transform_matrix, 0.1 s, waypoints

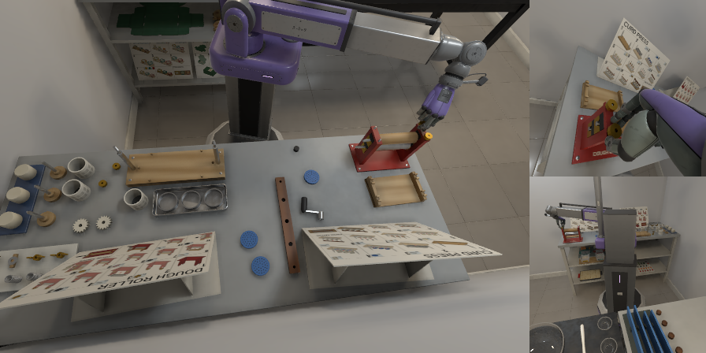R 266 690 1037, 0 -1 -100, 96 -27 0, 23, tips 15 26 122, 23 64 123, 6 64 123, -8 29 65, -17 31 56. Base. Camera 903 176 1705, -44 -1 -90, -16 98 7
matrix: 0.266 0.964 0.000 0.266 0.964 -0.266 -0.009 0.690 -0.009 0.002 -1.000 1.037; gripper: 0.023; thumb: 0.015 0.026 0.122; index: 0.023 0.064 0.123; middle: 0.006 0.064 0.123; ring: -0.008 0.029 0.065; little: -0.017 0.031 0.056
base: 0.000 0.000 0.000

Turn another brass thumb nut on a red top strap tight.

matrix: -0.201 0.980 0.000 0.264 0.980 0.201 -0.002 0.690 -0.002 -0.001 -1.000 1.037; gripper: 0.031; thumb: 0.015 0.023 0.122; index: 0.023 0.068 0.123; middle: 0.006 0.070 0.123; ring: -0.009 0.030 0.069; little: -0.016 0.031 0.057
base: 0.000 0.000 0.001
